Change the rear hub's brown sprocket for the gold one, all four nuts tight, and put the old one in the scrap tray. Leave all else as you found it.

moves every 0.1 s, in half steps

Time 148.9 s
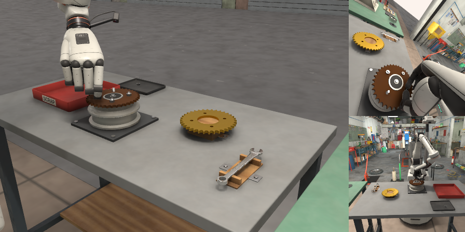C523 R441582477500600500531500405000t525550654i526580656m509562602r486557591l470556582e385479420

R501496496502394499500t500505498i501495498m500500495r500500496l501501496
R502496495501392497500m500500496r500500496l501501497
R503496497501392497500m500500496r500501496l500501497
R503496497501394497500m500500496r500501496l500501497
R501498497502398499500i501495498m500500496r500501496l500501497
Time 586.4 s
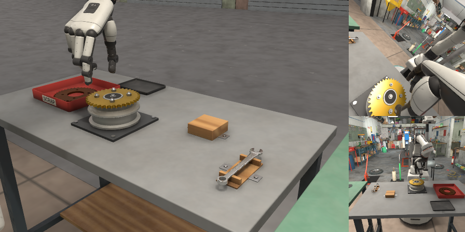C523 R446563478500600501461501408088t524504678i525634680m506592666r486557594l470556585e396484426

Rt498470500i505521499m500572526
Ri506509498m503537504
Rm503511499
hold
hold
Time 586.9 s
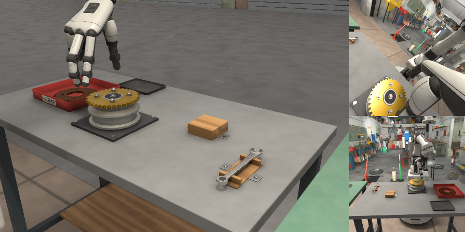C523 R446563478500600501461501408136t522485675i533649677m509649678r486557594l470556585e396484426

R519500476500492500500t499509501i500495501m500493500
R537500455498484501500t499511501i500489501m500487500
R548500440500480500500t500512501i500487501m500487501
R553502434500478500500t500512500i500489500m500487500
R556502431497476499500t500512500i500489500m500488500
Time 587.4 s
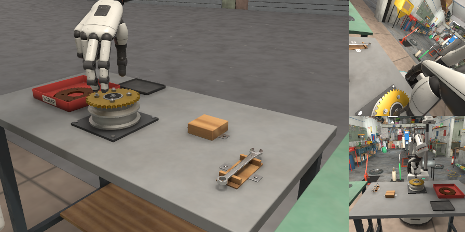C523 R456564467499600501474501403114t521499677i533634678m509634678r486557594l470556585e396482420

R556502431497476499500t500511500i500490500m500488500
R556502431497476499500t500512500i500489500m500488500
R554502432497476499500t500511500i500489500m500488500
R555502433497476499500t500510500i500489500m500488500
R555500433499476498500t500509500i500489500m500488500
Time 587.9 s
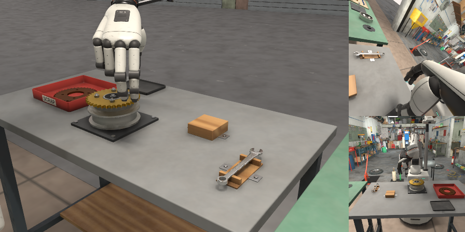C523 R473565447499600500500500400074t521518677i533615678m509613678r486557594l470556585e395478412

R554500432499476496500t500509500i500489500m500488500
R554502432497476497500t500509500i500488500m500488500
R555502433497476497500t500509500i500487500m500488500
R556502433499476496500t500510500i500487500m500494500
R556502431499476496500t500510500i500494500m500495500
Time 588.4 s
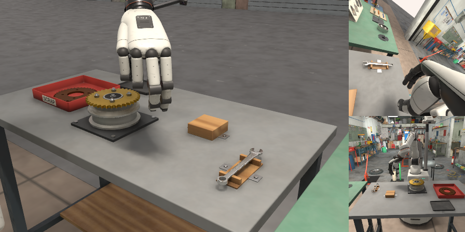C523 R487566431500600499521499402045t521531677i533598678m509597678r486557594l470556585e394476404

R554502432497476497500t500499500m500499500
R555500433497476497500t501506499i500495499m500493499r500500498l500500499
R554502432499476496500t500502500i500498500m500498500r500500501l500499500
R554502432499476496500t500505500r500500501
R553500434499476496500t500502500i500499500m500499500r500500501
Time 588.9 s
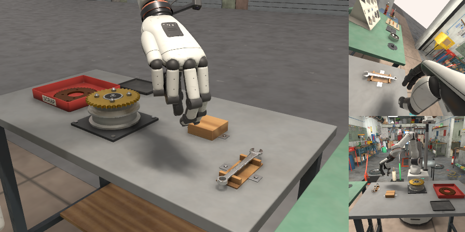C523 R504567411500600498545498411034t522538677i533593678m509593678r486557594l470555585e394474398

R555502433499476496500t501511497i500494498m500495498r500501497l500501497
R555504433499476496500t500502500i501500500m500501500r500501500l500501500
R553516434499478496500r500500501
R547528441499480496500i500504501
R531546461499486496500
